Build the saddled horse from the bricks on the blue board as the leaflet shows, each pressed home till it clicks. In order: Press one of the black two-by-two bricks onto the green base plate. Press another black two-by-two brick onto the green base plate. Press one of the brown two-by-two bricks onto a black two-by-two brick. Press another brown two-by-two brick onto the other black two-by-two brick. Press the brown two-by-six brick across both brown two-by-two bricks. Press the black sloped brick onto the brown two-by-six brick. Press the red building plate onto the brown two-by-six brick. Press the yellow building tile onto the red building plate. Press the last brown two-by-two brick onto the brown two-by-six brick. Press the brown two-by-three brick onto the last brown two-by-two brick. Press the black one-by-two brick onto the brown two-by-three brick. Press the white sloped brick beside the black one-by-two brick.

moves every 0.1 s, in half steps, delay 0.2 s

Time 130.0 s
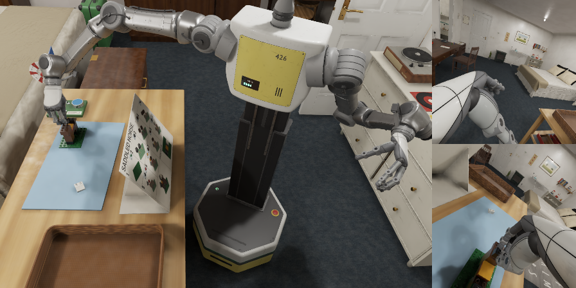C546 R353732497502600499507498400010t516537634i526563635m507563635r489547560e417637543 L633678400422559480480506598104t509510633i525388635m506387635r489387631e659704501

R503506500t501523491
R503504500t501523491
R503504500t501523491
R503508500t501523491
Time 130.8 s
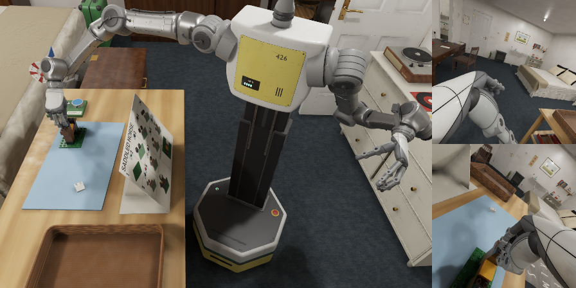C546 R354735496500600498508498400010t516537634i526563635m507563635r489547560e417640543 L634678400422559480480506598104t509510633i525388635m506387635r489387631e659704501

Rt500523491
R501510501t500523491
R501506501t500523492
R501504501t500523492
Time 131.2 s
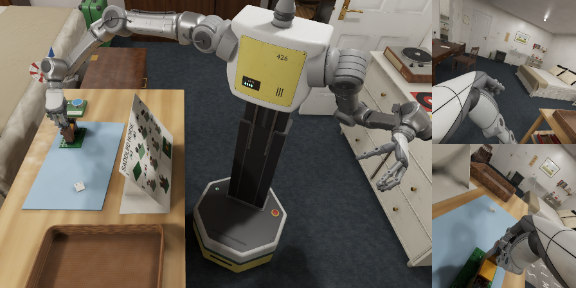C546 R354735496500600498507498400010t516537634i526562635m507563634r489547560e417641543 L634678400422559480480506598104t509510633i525388635m506387635r489387631e659704501

Rt500523491
Rt500523491
Rt500523491
Rt500518494i498491497m500492497
Rt500506498i499497499m500497499
R501504501t500499500i500501500m499500500
R501502501m499500500
Rt500499500m500501500
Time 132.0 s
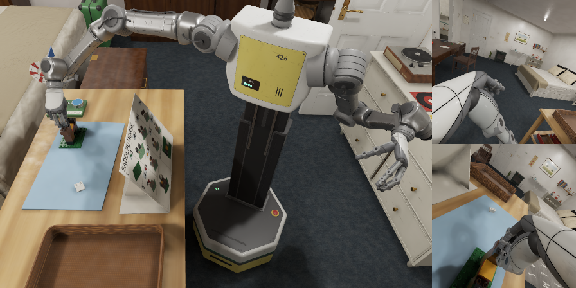C546 R354735496500600498508498400011t516536634i525563635m507563635r489547560e417640543 L634678400422559480480506598104t509510633i525388635m506387635r489387631e659704501

R503498500i500501500
R503492500t500497500i500503500m500503500
R503470497500502500500t499493500i500508500m500508499r500499503
R507452490500506500500t498491500i500510500m500511500r500497506
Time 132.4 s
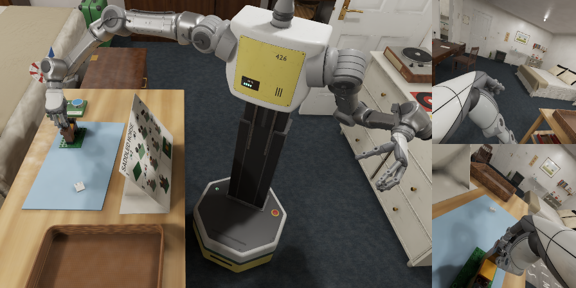C546 R353736496500600498508498400014t516534634i526565635m507565635r489547560e417640543 L633678400422559480480506598104t509510633i525388635m506387635r489387631e659704501

R522460456501520501500t498490500i500511500m500512500r500497507
R538484424503536500500t498490500i500511500m500510500r500498507
R544508410501542499500m500506500
R541526407500544500500r500500503
